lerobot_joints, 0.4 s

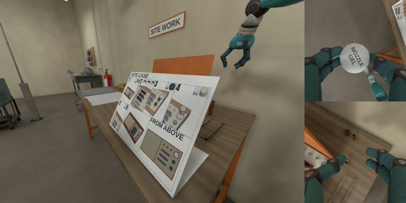R joints 84 118 -84 84 87 -64 136, 357 -757 301, 30 -45 -84, -83 -55 -1, 35, tips 0 -25 145, 12 27 147, -12 27 147. L joints 111 71 -75 102 -77 81 -56, 496 173 372, 33 -16 -93, -41 -91 1, 44, tips 0 31 145, 12 -30 146, -12 -31 146. Torso joints 485. Base. Head -40 18. Camera 180 -60 285, 73 -61 -31, -64 -77 0
{"right_j1.pos": 83.6, "right_j2.pos": 117.9, "right_j3.pos": -83.6, "right_j4.pos": 83.9, "right_j5.pos": 87.0, "right_j6.pos": -63.8, "right_j7.pos": 136.5, "right_grip.pos": 28, "right_thumb_x.pos": 0.0, "right_thumb_y.pos": -25.0, "right_thumb_z.pos": 144.8, "right_index_x.pos": 11.5, "right_index_y.pos": 26.8, "right_index_z.pos": 146.5, "right_middle_x.pos": -11.5, "right_middle_y.pos": 26.7, "right_middle_z.pos": 146.5, "left_j1.pos": 110.8, "left_j2.pos": 71.2, "left_j3.pos": -74.5, "left_j4.pos": 102.4, "left_j5.pos": -76.9, "left_j6.pos": 80.9, "left_j7.pos": -56.2, "left_grip.pos": 35, "left_thumb_x.pos": 0.0, "left_thumb_y.pos": 31.0, "left_thumb_z.pos": 145.2, "left_index_x.pos": 11.5, "left_index_y.pos": -29.8, "left_index_z.pos": 146.3, "left_middle_x.pos": -11.5, "left_middle_y.pos": -30.7, "left_middle_z.pos": 146.3, "t1.pos": 484.9, "forward.pos": 0.0, "left.pos": 0.0, "turn_left.pos": 0.0, "pan.pos": -40.0, "tilt.pos": 18.1}

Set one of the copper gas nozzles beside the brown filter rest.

{"right_j1.pos": 83.3, "right_j2.pos": 117.8, "right_j3.pos": -83.8, "right_j4.pos": 83.3, "right_j5.pos": 87.0, "right_j6.pos": -63.4, "right_j7.pos": 137.7, "right_grip.pos": 26, "right_thumb_x.pos": 0.0, "right_thumb_y.pos": -25.8, "right_thumb_z.pos": 145.2, "right_index_x.pos": 11.5, "right_index_y.pos": 24.7, "right_index_z.pos": 146.4, "right_middle_x.pos": -11.5, "right_middle_y.pos": 24.6, "right_middle_z.pos": 146.4, "left_j1.pos": 110.8, "left_j2.pos": 71.1, "left_j3.pos": -74.5, "left_j4.pos": 102.4, "left_j5.pos": -76.9, "left_j6.pos": 81.0, "left_j7.pos": -56.3, "left_grip.pos": 23, "left_thumb_x.pos": 0.0, "left_thumb_y.pos": 15.8, "left_thumb_z.pos": 141.2, "left_index_x.pos": 11.5, "left_index_y.pos": -17.2, "left_index_z.pos": 143.6, "left_middle_x.pos": -11.5, "left_middle_y.pos": -16.0, "left_middle_z.pos": 142.5, "t1.pos": 485.0, "forward.pos": 0.1, "left.pos": 0.1, "turn_left.pos": 0.0, "pan.pos": -39.9, "tilt.pos": 18.0}
